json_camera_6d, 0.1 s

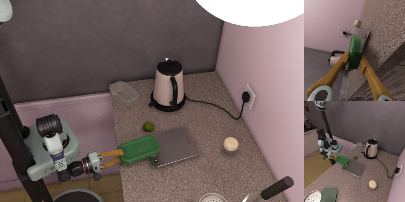R -132 224 1224, 91 -22 34, -7 74 67, 23. Camera 1080, 0 -72 -70
{"arm": {"position": [-0.132, 0.224, 1.224], "rotation": [0.401, 0.633, -0.662, -0.066, 0.741, 0.668], "gripper": 0.023}}

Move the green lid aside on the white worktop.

{"arm": {"position": [-0.136, 0.263, 1.194], "rotation": [0.236, 0.672, -0.702, -0.045, 0.729, 0.683], "gripper": 0.014}}
